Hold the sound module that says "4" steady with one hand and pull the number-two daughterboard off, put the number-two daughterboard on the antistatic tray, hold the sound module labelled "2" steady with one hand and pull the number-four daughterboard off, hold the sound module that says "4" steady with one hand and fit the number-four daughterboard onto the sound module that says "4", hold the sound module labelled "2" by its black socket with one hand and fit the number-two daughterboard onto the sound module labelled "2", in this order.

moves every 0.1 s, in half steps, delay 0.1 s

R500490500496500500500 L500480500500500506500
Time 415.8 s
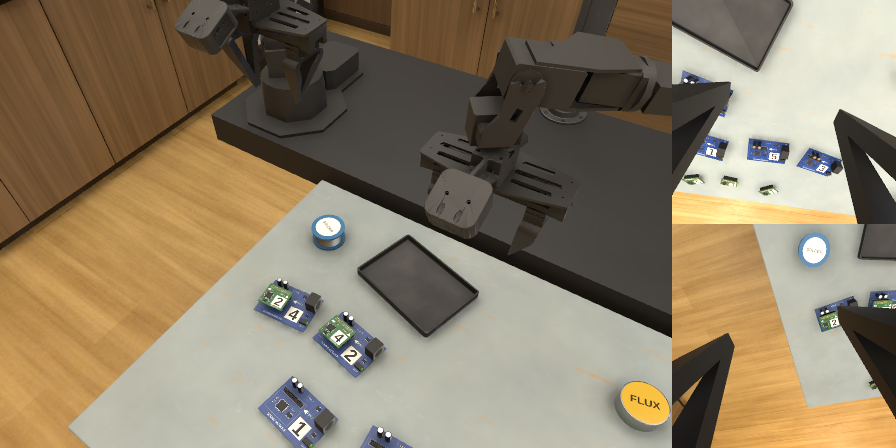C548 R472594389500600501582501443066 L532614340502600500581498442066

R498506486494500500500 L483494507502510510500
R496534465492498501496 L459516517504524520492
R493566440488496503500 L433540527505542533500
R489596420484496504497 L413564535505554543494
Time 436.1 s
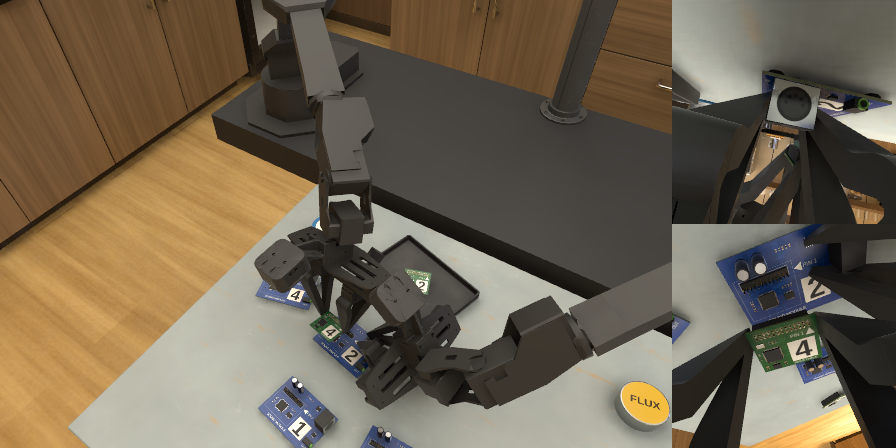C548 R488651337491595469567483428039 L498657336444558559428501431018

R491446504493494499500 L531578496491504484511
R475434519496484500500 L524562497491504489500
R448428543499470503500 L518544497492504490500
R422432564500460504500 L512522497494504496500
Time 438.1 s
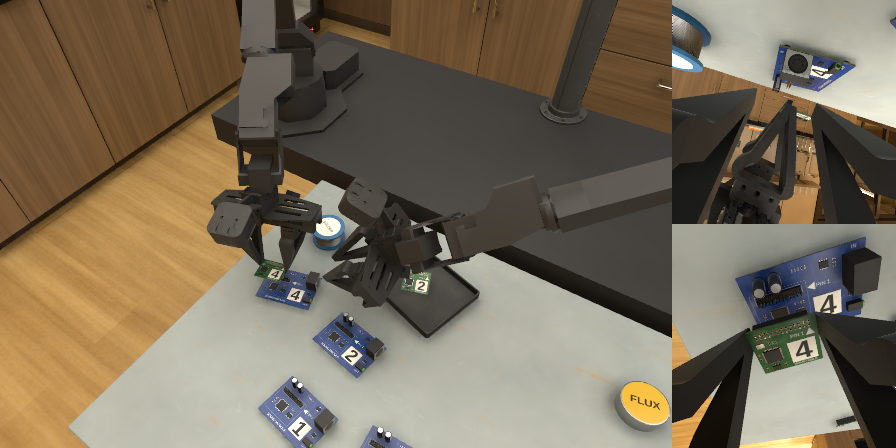C548 R466652362500597474594492466039 L486649359424559528467502406036

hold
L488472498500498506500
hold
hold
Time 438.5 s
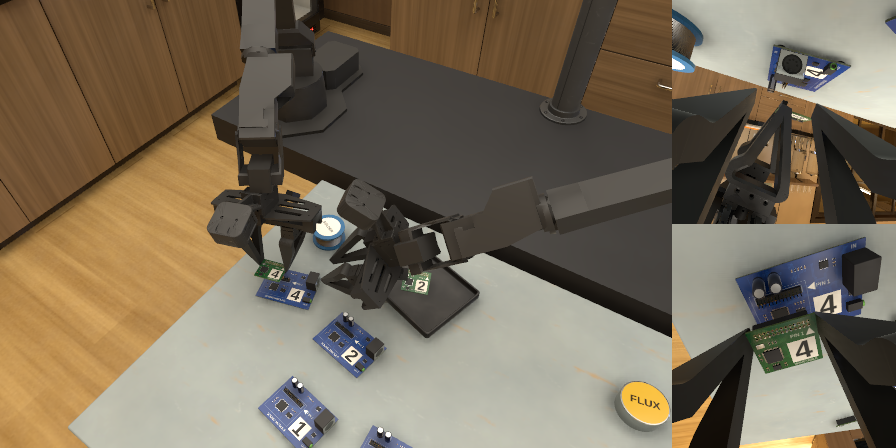C548 R466652362500597474594492466039 L486649359424559527468502405036

L484482502
R500482494496500500500 L477492507500500506500
R501486491499498498500 L468508511
R504494490505498496500 L462514513500502504496
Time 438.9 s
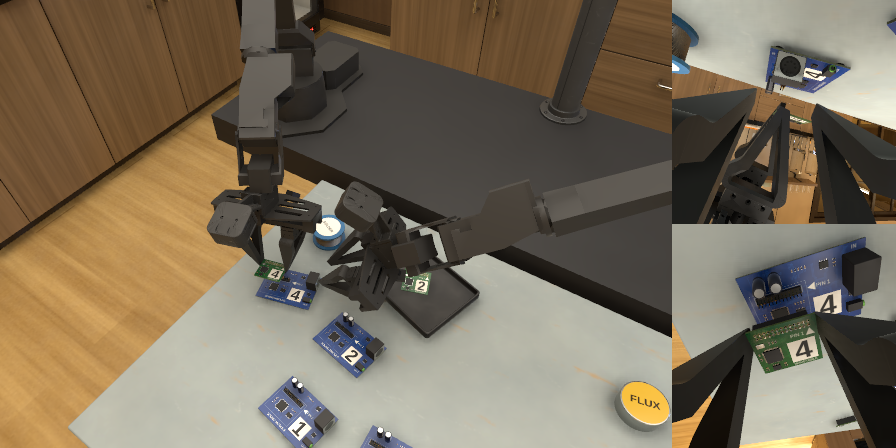C548 R466652363500597475594491467039 L484651359424559527468502405036

R504500488510498494500 L460514514
R504506488514500492500 L464506512
R503502490510500494500 L473494509
R501496491 L481484506500500506500
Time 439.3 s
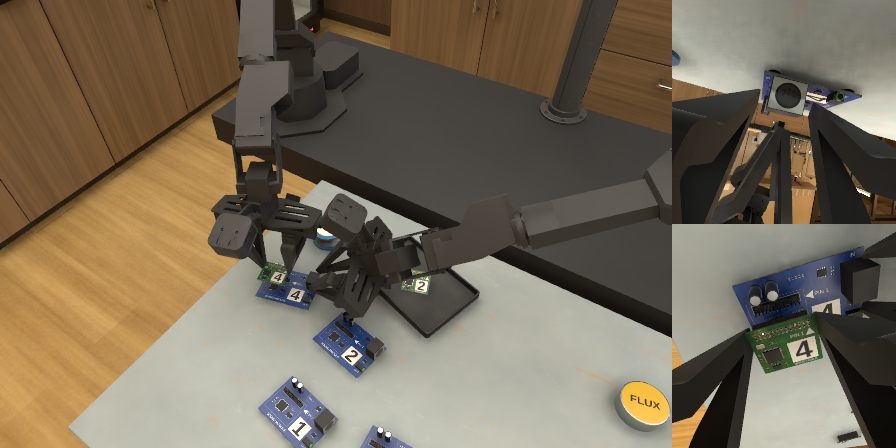C548 R467654362503598483594491467039 L480657360424559527468502405032

hold
L488474503500500506497
R498488490497500499500 L490472502
L490472502500500506480
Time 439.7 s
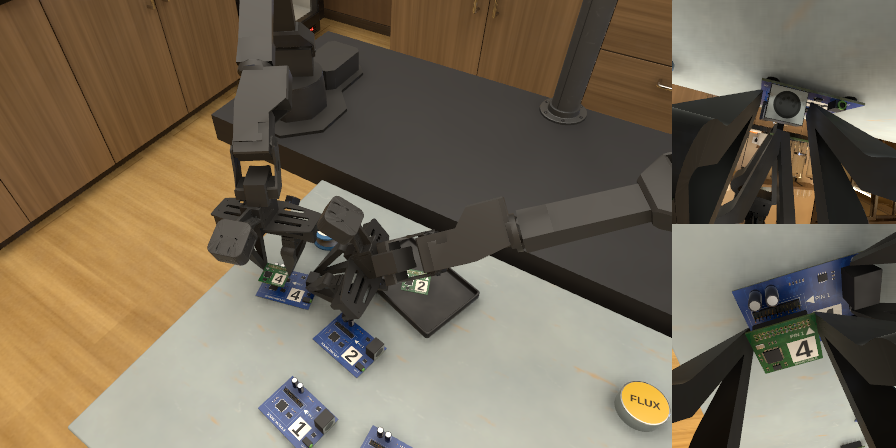C548 R467654362504599484594491467039 L479657360424559527468502405029

hold
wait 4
R495494489
R494498490496502502500
R493498488
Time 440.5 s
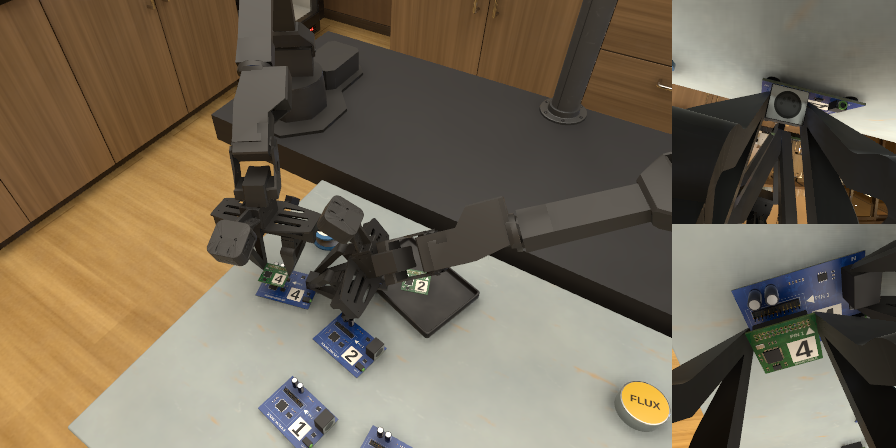C548 R467655363504599484594491467039 L479657361424559527467502405020

hold
hold
hold
R499492492497502499500
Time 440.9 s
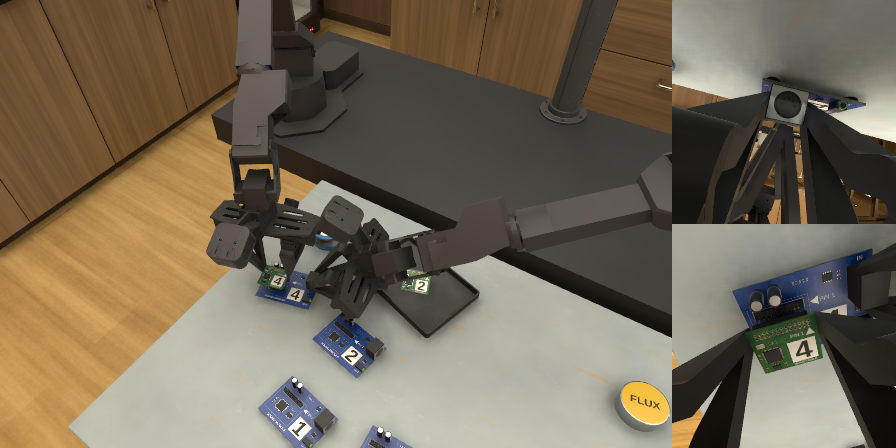C548 R467656362504599485594491466039 L479657361424559527467502405020

R500496496499502498500
R500500494
R498502494
R497500493
hold
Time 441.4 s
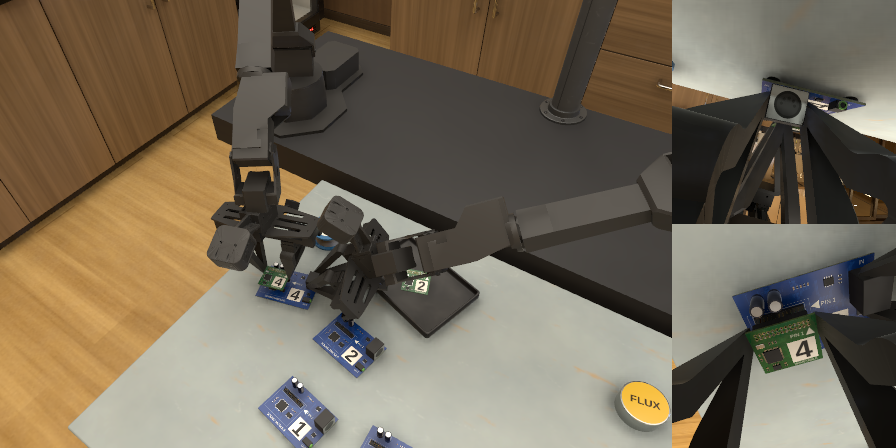C548 R467657363504599485594491466039 L479657360424559527468502405020

hold
R497496493
R498500494
R497520508504500498500
R497542525510498498500
R495558536516498498500
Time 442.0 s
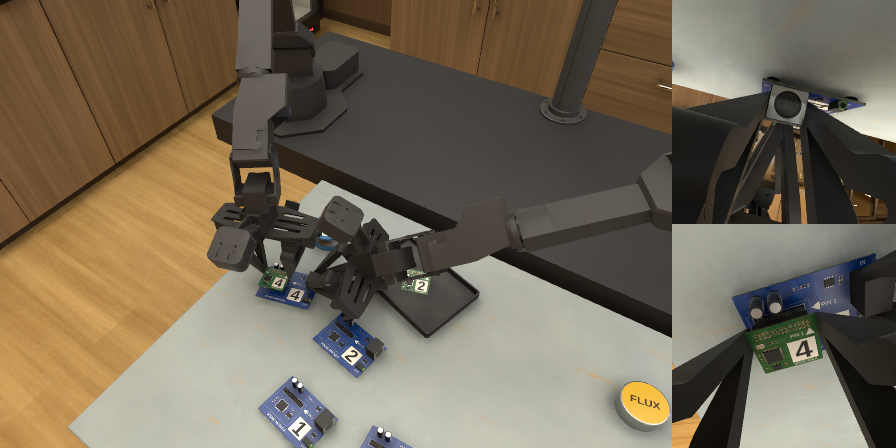C548 R467657363505599485594491466039 L479657360424559527468502405020

R497570546522498500500
R496570549
R497560545
R496532528511500500500
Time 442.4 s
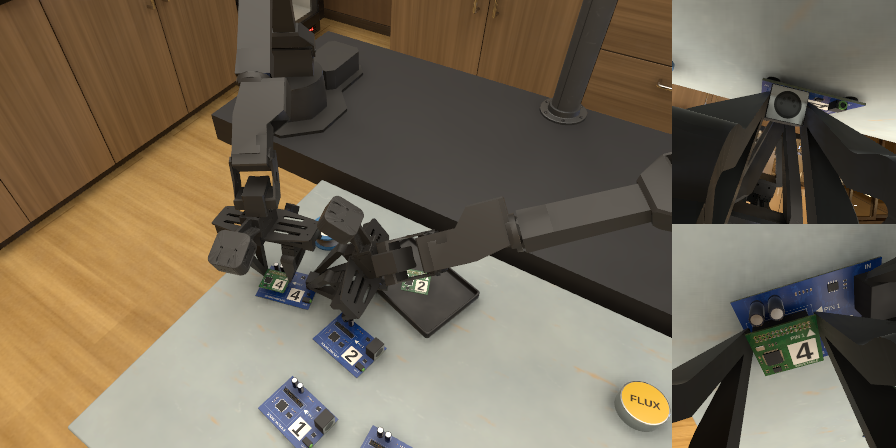C548 R467659363505599485594490466039 L479658360424559527468502405020

R495502509502500499500
R496482495496500500500
R496464484489500500500
R497462482
R497460482
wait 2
R497470486491500499510 L489460500500500506511
R498478490494500500507 L488452498499500509500
R499480492 L488450498
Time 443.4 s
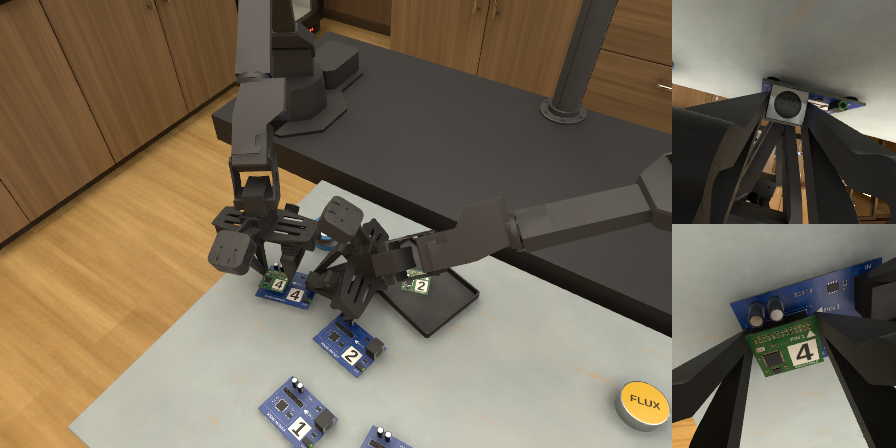C548 R467659363505599485594490467048 L479658360424559527468502405031

R499476492 L488444498500500511503
R498458490491500499500 L495426493
R501434487491500499504 L506402487501498513503
R508410488 L527382472499502509500
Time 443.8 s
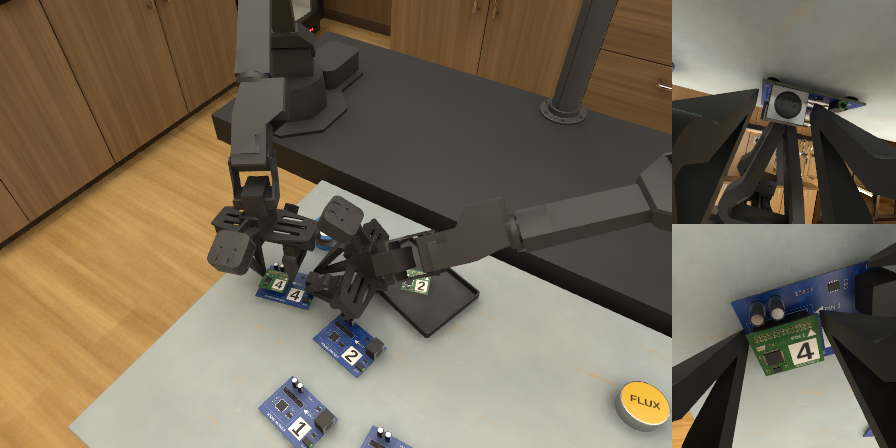C548 R467658363505599485594490467045 L480658361425560527467502406037

R521400487493498499507 L545372451499510507500
R550414484497498499500 L561392417498524501500
R580436480504494498500 L574418384499536498500
R614456478508494499500 L578436363501544502500
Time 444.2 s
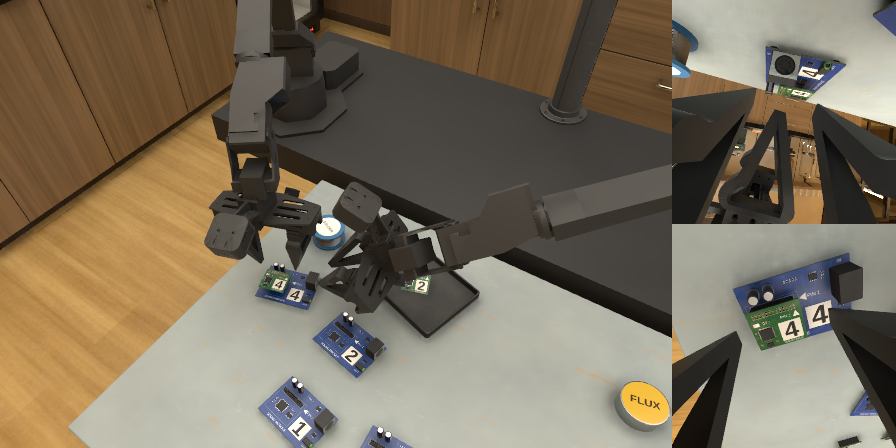C548 R470649363506599487593490466055 L488648354428561533458500409037

R636472479510492498500 L580444357505548507500
R654486485513492499500 L577462380511544511500
R662488490513490501500 L568482412513540510500
R661492497513490501500 L548490448511528511500
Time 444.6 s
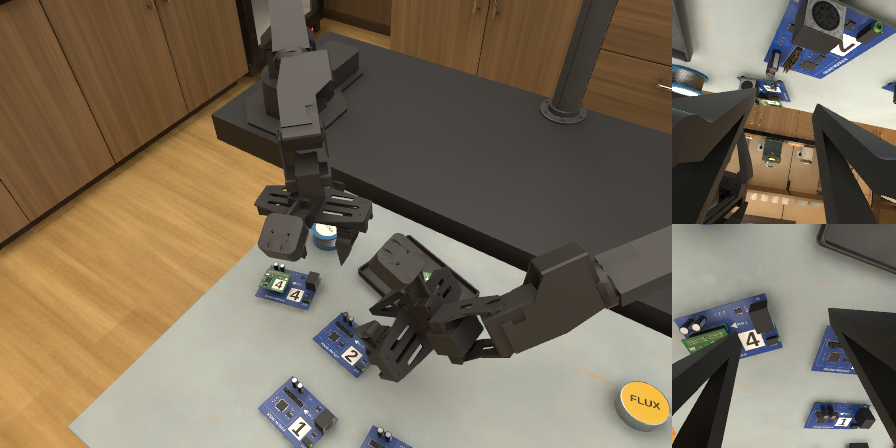C548 R491646360507600494594491468055 L501647332439561551436501423037

R650496504512490502500 L527494476
R623504504507494501500 L513498495
R592510504504496500500 L503492503503504501500
R559508496
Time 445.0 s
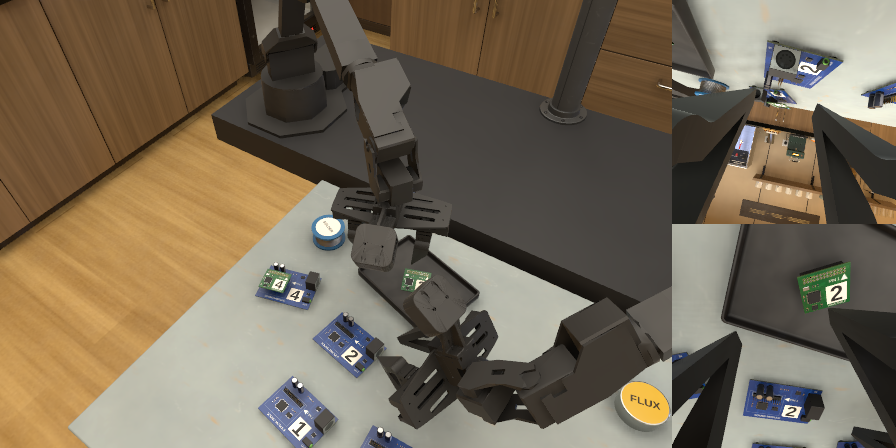C548 R514648362506600502596495472055 L506647327443558558429501429037

R533502491
R516494487
hold
hold
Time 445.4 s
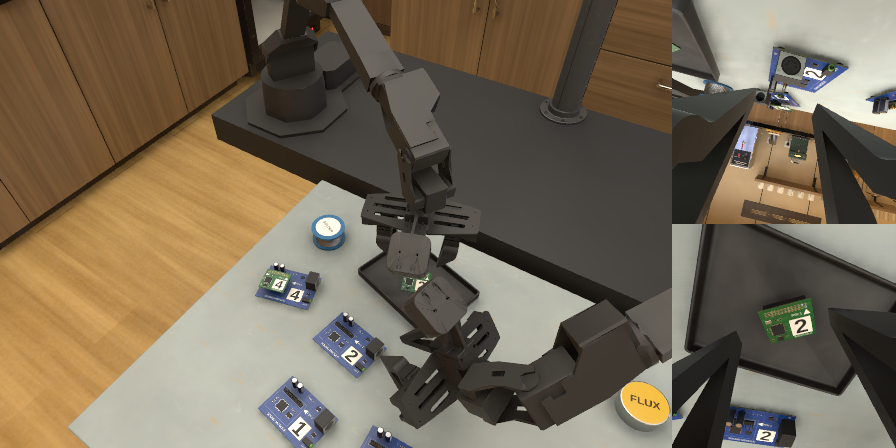C548 R519650362505600504596496473055 L506648327444558559428502430037

hold
R503500497497500499500
R501514502498500501500
R501530502
R501538502
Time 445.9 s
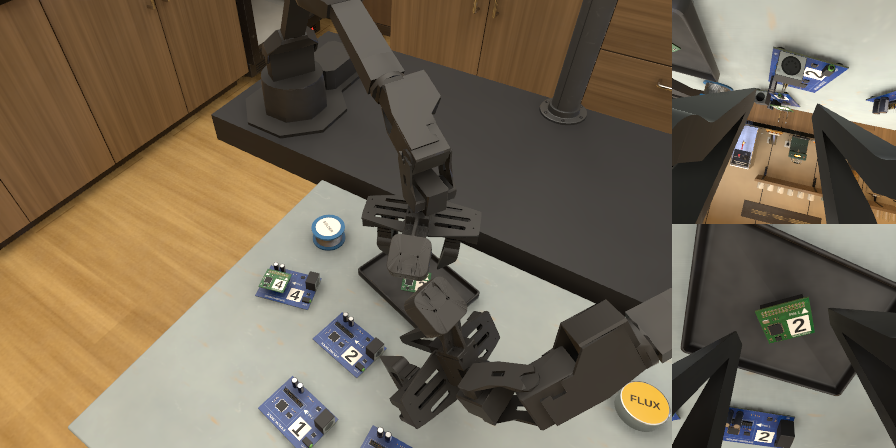C548 R519652362505600504596496473055 L506648327444558559428502430037

R504536498
R504528498
R504516498
R504506498
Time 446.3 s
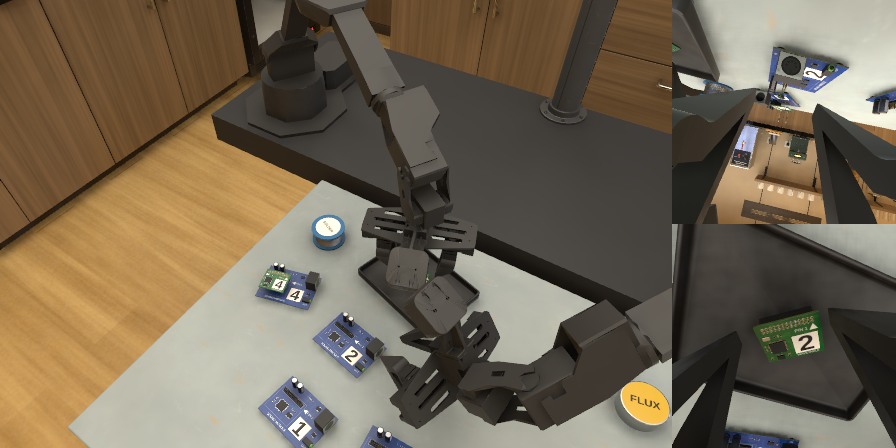C548 R519658362505600504596496472055 L506648327444558559428502430037

hold
hold
R503494497498500501472
hold
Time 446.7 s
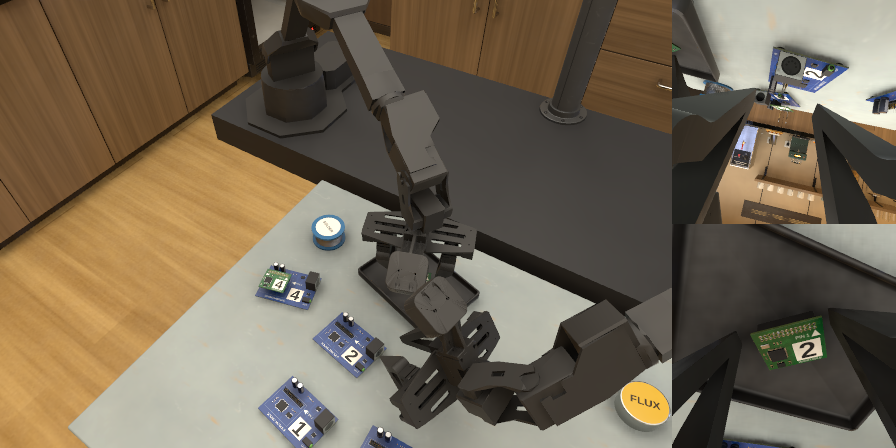C548 R519659362505600504596496472053 L506648327444558559428502430037

hold
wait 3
R503456490493500499500 L491464499499498509500
R501422480490504497500 L487448501496496512500
R487394468484510498500 L487444501496494512500
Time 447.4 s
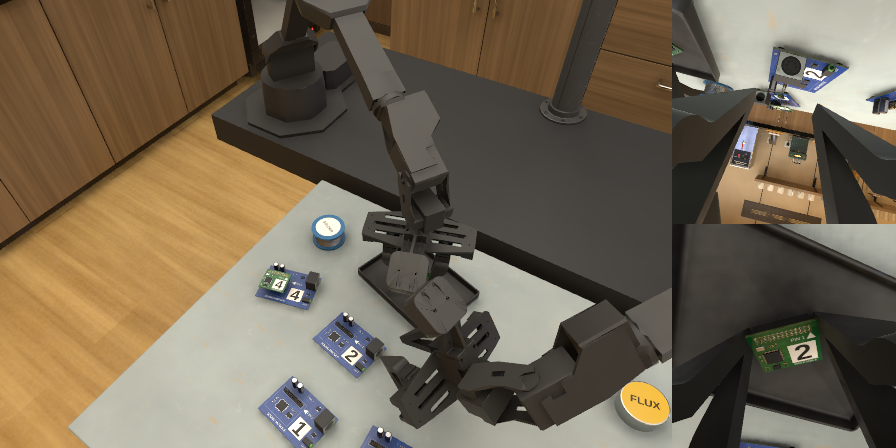C548 R519659363504600504596497472039 L506648327444558559429502430037

R472378451478518500500
R437404430474532506500
R407442415472546511500
R383466398467556515500
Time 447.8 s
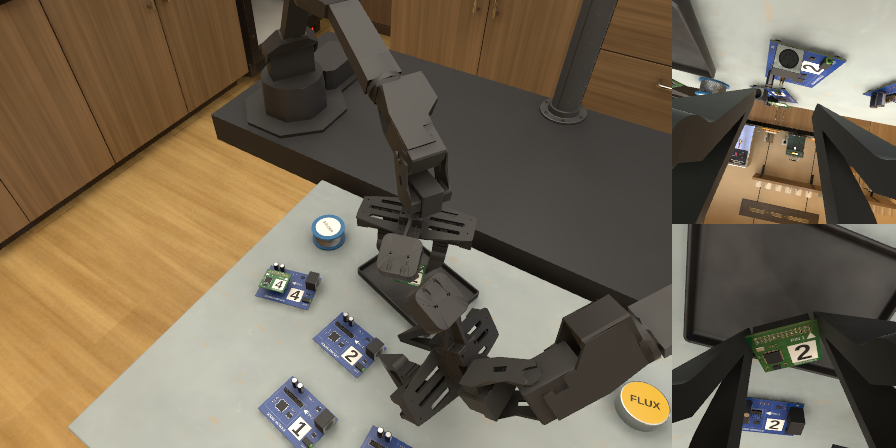C548 R514649357501600498592498462039 L506647327442558558430500429037

R377478393465560514500
R390500409468550513500
R414518436477538512500
R445520460483522507500
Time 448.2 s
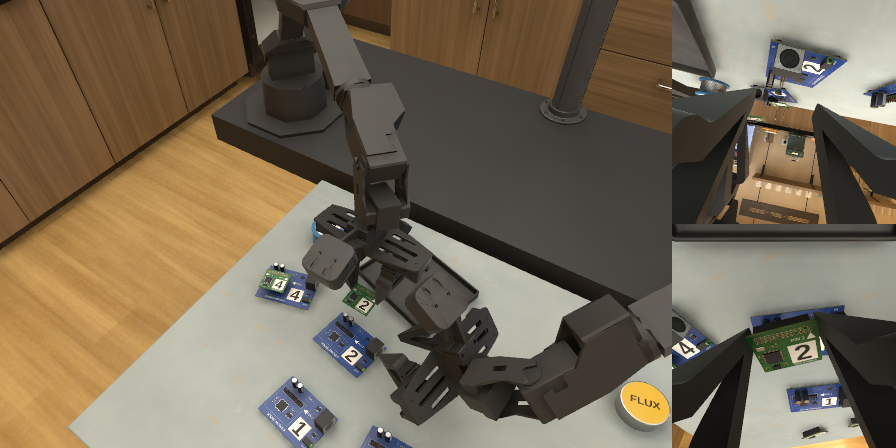C548 R495649343490598484576497435039 L506647327442558558430500429037

R473514476
R488504487
hold
hold
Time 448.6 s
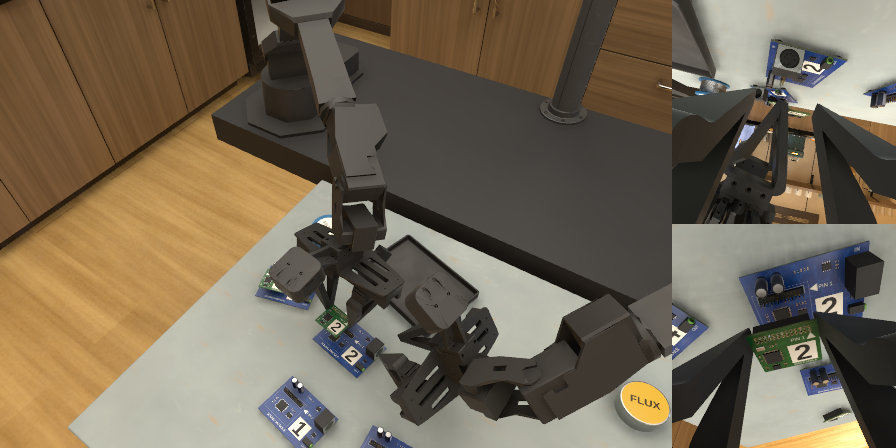C548 R490652340487597481572496430039 L506647327442558557430500429037

hold
L486474503
R498492494 L480494510500500506500
R500496494 L473512518
R504502494496500502500 L469528524501500502495
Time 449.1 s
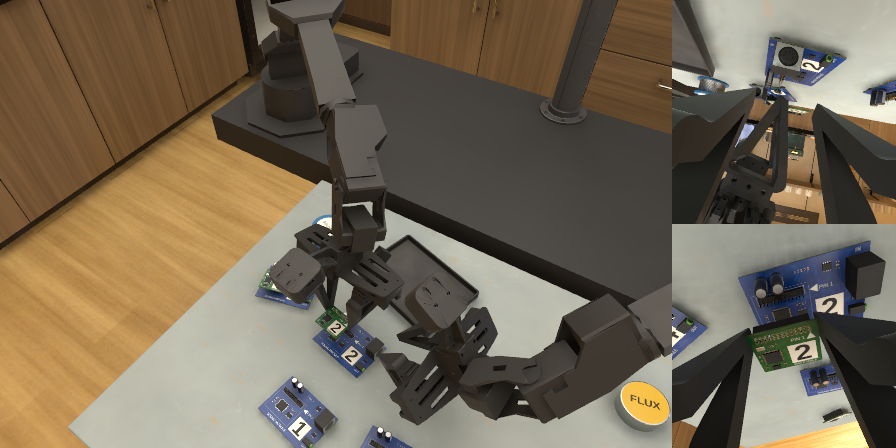C548 R490652340487597481572496430039 L505648328441557557430500429037

R508508493 L466528527
R510512494496500502500 L467520524502498504500
L473506518
hold
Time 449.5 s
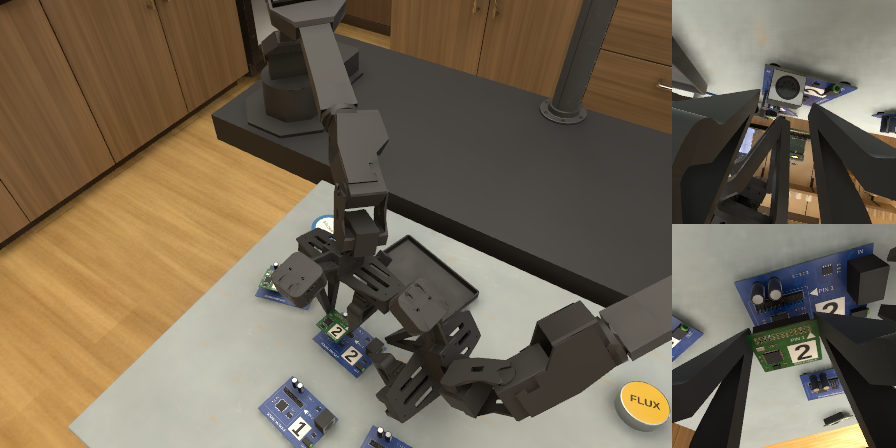C548 R491655340486597481571496430039 L502655332442558558430501429032

hold
R500494496 L488478496500498506497
hold
hold
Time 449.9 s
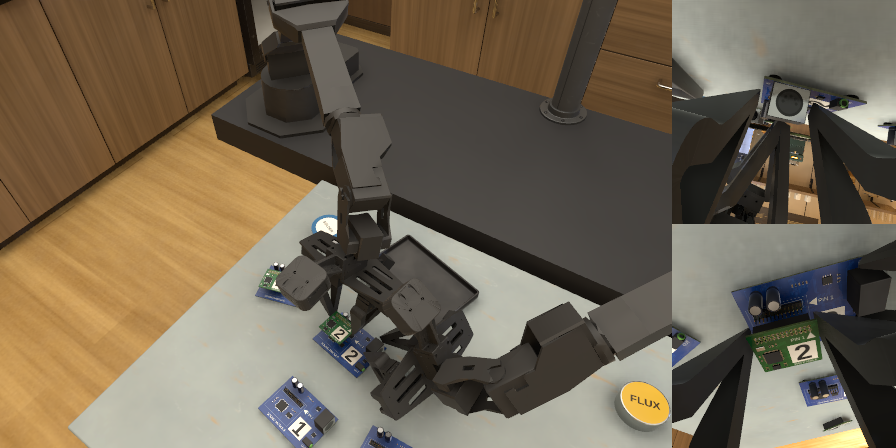C548 R491655340486597481572496430039 L501656333442557558430502428029

L490480497500498504480
hold
hold
hold
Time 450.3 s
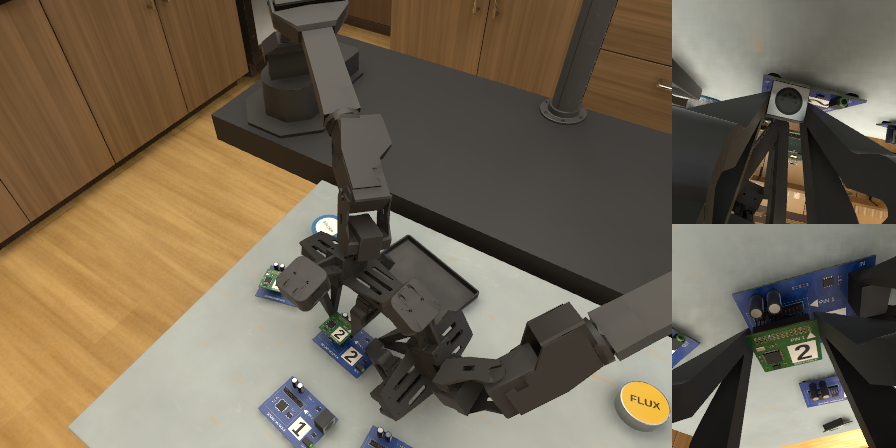C548 R491656340486597481572496430039 L501656332442557558431502428020

hold
R498494496497500503500
R496496495
hold
R500496496
R501498497
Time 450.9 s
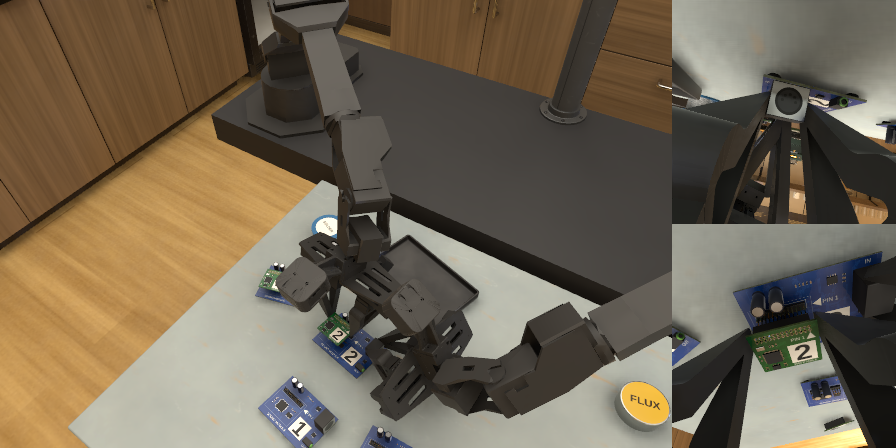C548 R490656340484597481572497430039 L501656332442557558431502428020

R501502497498500501500
hold
R501498497
hold
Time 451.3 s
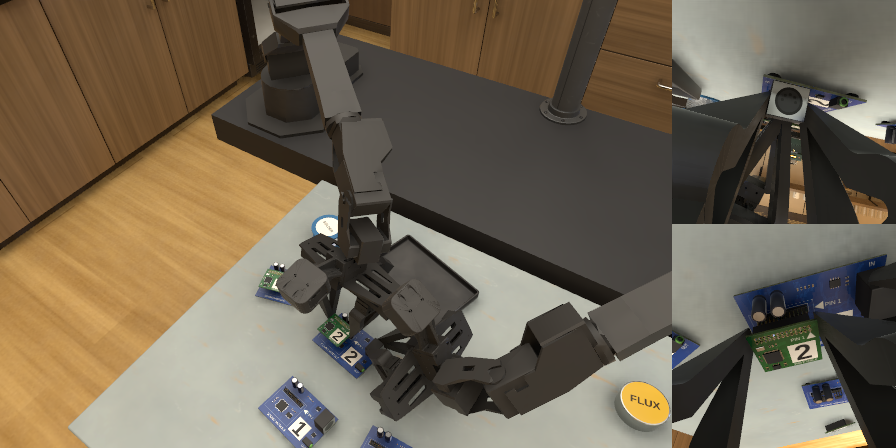C548 R490657340484597481572498430039 L501656332441557558431502428020

hold
R505498496499498498500
R507498495498498496500
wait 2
R510498494497498497500
hold
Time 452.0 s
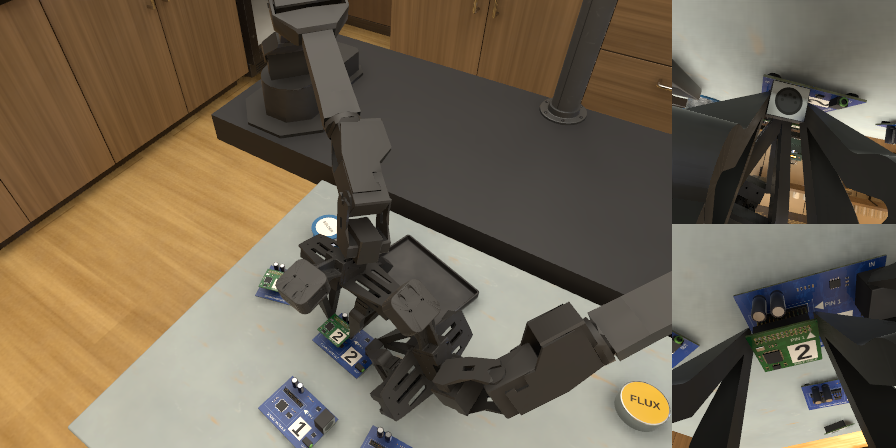C548 R490657340485597481572497430039 L501656332441557558431502428020

R512498493497498497500
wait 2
R504528509506500498500
R499556524513502499500
R498574533517502500500
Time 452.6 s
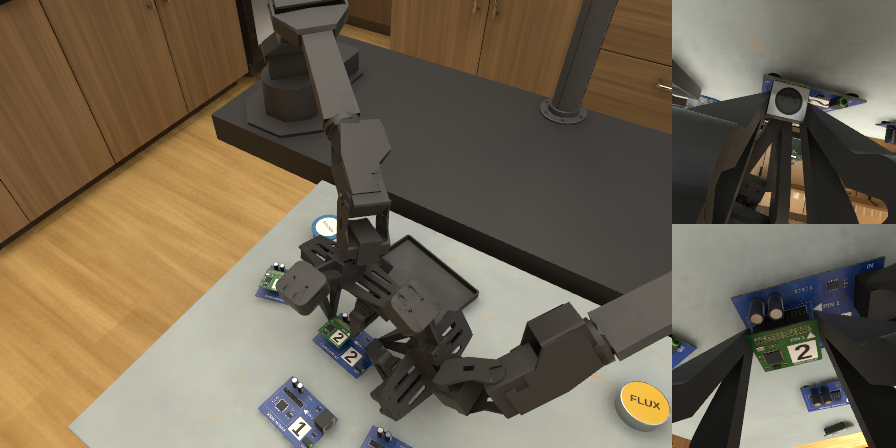C548 R491658339486597481572497430039 L501656332441557558431502428020

R497584540520502501500
R495586541
R496574538
R498540522512502502500
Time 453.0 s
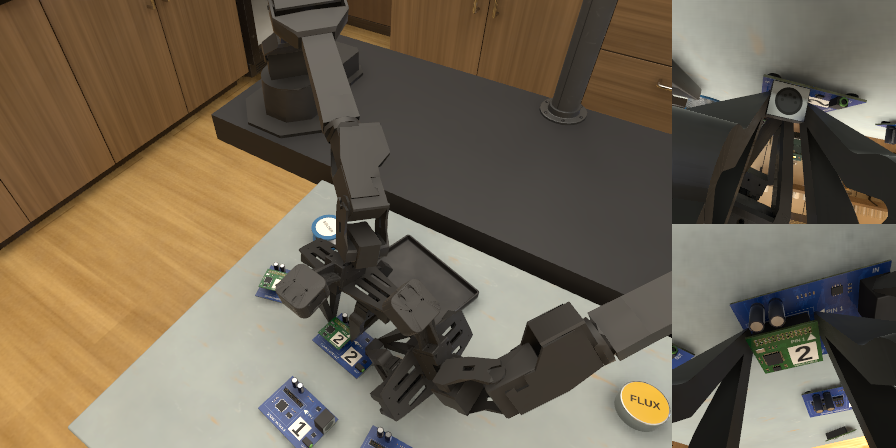C548 R491659339486597480572496430039 L501656332441557558431502428020

R500502504503500501500
R501472491494500500500
R501448480487498499500
R502442478
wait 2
R502456484488500498510 L491472499498500505511
R502468488491500499507 L491466499499500507500
R500472489493500499500 L491464499
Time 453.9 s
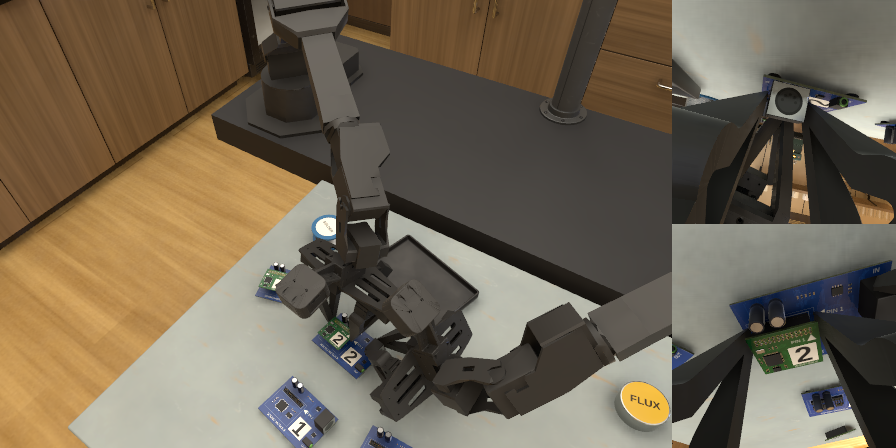C548 R490659339486597480572496430048 L501656332441557558431502428031

R503468490 L492460497499500507503
R504448490492500497500 L499444492
R510422492490498497500 L510424483499500507503
R508398503490494497500 L526400474497496503500
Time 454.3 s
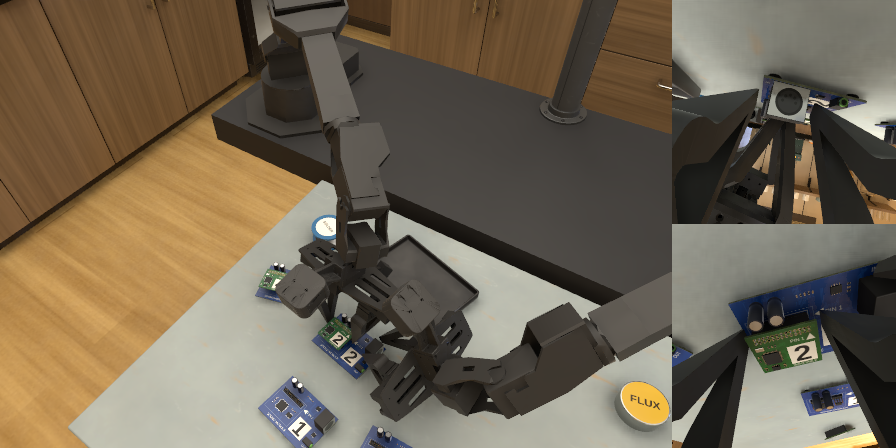C548 R490659340486597481572497430046 L501656332442557558431502428037

R507376517490486497500 L539380469494490500500
R499366541491472499500 L558372472491478489500
R493370563491460499500 L572374481487468479500
R490382571491456499500 L577386493487462477500
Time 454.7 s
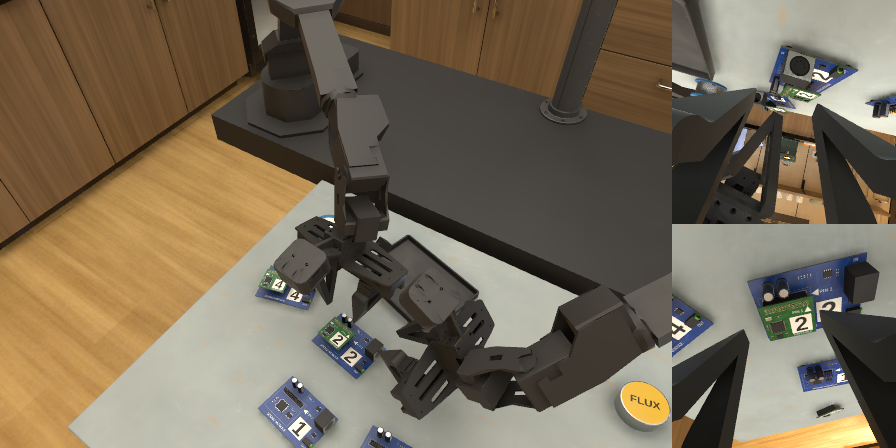C548 R490646344487597479578496438046 L509645328442562553436506423037

R490402565491460499500 L571402499484466481500
R490428545493472499500 L551424503487476488500
R493450526493484499500 L531442502490486496500
L515456500492494501500
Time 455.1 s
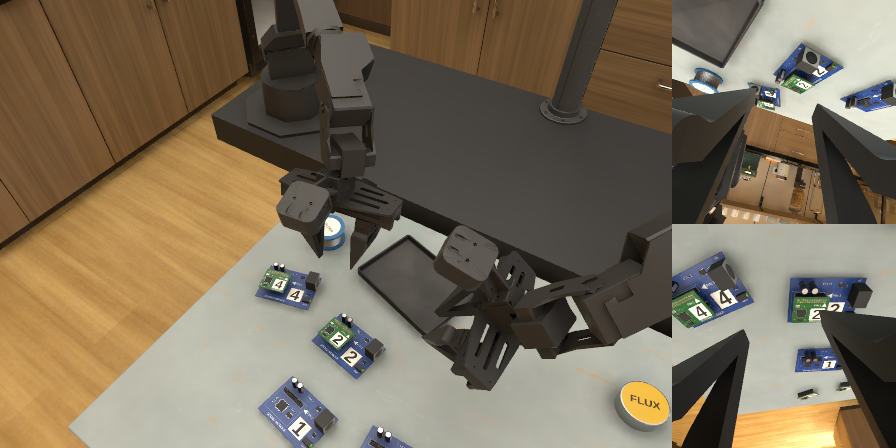C548 R489635354492597476590497456046 L519635328444573538453510412037

R499468503
hold
hold
hold
